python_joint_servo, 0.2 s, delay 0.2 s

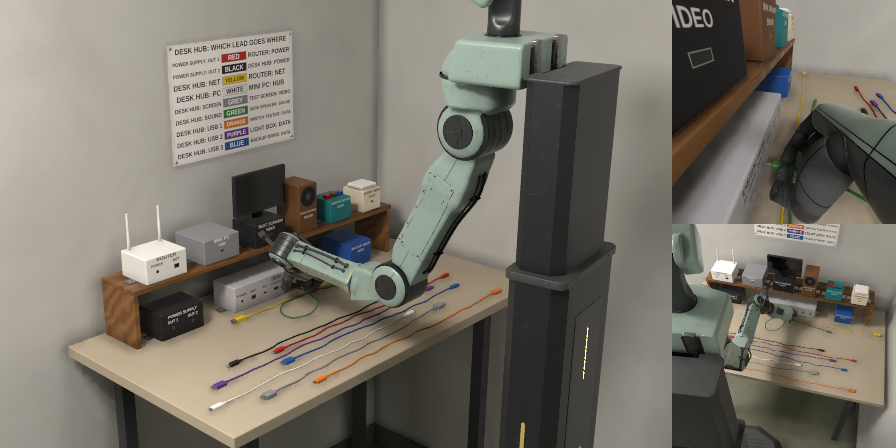R joints 5 20 75 -45 -75 114, 700 -200 803, 51 -16 -84, -24 -97 4, 0, tips 23 43 128, 25 67 131, 8 55 75, -14 52 67. Torso joints 644. Base. Camera -765 1601 1760, 56 -76 -32, -80 -59 0
arm.servo_j([0.080, 0.349, 1.308, -0.793, -1.305, 1.996])
arm.gripper.move(0.000)
arm.move_thumb(0.023, 0.043, 0.128)
arm.move_index(0.025, 0.067, 0.131)
arm.move_middle(0.008, 0.055, 0.075)
arm.move_ring(-0.014, 0.052, 0.067)
torso.move(0.644)
base.move(0.000, 0.000, 0.000)

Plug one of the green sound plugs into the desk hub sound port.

arm.servo_j([0.076, 0.372, 1.272, -0.798, -1.305, 2.014])
arm.move_thumb(0.026, 0.059, 0.120)
arm.move_index(0.029, 0.051, 0.121)
arm.move_ring(-0.014, 0.051, 0.067)
